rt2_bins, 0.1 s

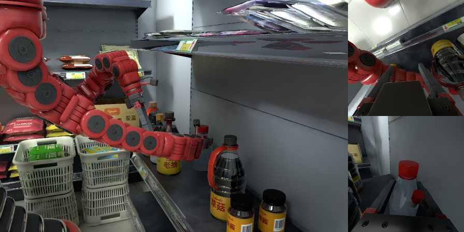R 780 148 129, 58 79 -20, 81 -59 0, 61. L 499 26 233, 28 -32 -91, 39 90 -19, 70. Camera 209 -949 532, 36 90 -24, 93 -36 1

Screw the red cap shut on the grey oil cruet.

0 128 128 128 128 128 128 0 128 128 128 128 128 128 32
